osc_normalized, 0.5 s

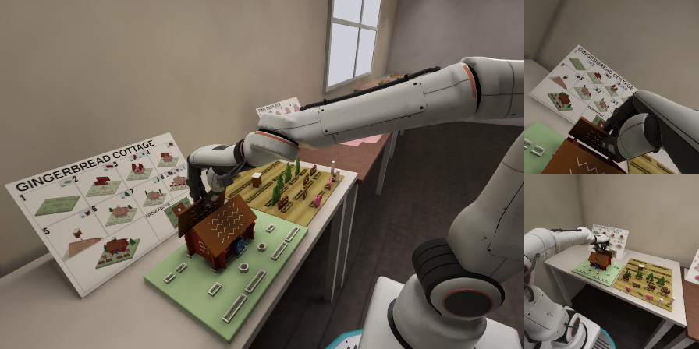R 607 129 153, 37 -1 -93, 93 -3 37, 2, tips 21 55 177, 34 77 179, 9 79 178, -15 61 79, -31 60 72. Base. Camera 177 470 482, 51 -73 -46, -83 -56 -5

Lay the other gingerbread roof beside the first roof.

[0.006, -0.001, -0.002, 0.000, 0.000, 0.000, 0.92, -0.008, -0.070, 0.022, 0.007, 0.045, 0.011, 0.002, 0.038, 0.011, 0.000, 0.000, 0.000, 0.000, 0.000, 0.000, 0.000, 0.000, 0.000]
